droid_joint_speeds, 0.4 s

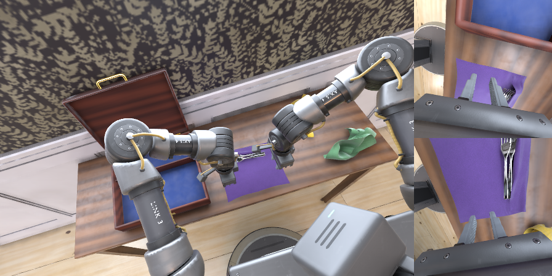R joints 111 9 -117 120 -60 7 108, 421 -87 59, 1 0 -100, 100 0 1, 30. L joints 111 13 -118 123 -60 5 105, 421 114 59, 1 0 -100, 100 -1 1, 30. Torso joints 609. Base. Camera 128 145 883, 51 -1 -86, -26 -95 -15

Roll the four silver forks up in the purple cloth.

[-0.10, -0.09, -0.03, 0.29, 0.03, -0.27, 0.33, 0.72, -0.12, -0.07, -0.01, 0.29, 0.00, -0.26, 0.32, 0.73, -0.001, 0.000, 0.000, 0.000]
